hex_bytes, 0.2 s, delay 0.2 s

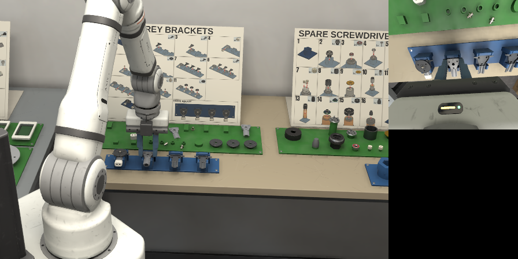R -106 983 1486, 0 100 0, 100 0 -3, 28. Base. Camera 1024, 1 52 85, 100 -2 0

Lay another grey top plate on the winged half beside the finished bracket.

806802803800800800A74800800800
